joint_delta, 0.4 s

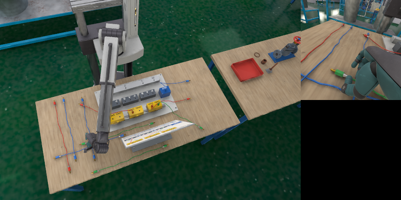R joints 23 74 283 146 104 -11, 605 -381 826, -4 -44 -90, -100 4 3, 9, tips 17 27 104, 18 67 105, 6 36 87, -8 31 78, -18 32 70. Torso joints 708. Base. Camera 1043 -196 2276, -38 23 -90, 35 93 9

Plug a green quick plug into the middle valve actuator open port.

R518489520506496513499t500500500i500501500m500500500r500500500l500500500 B500500500
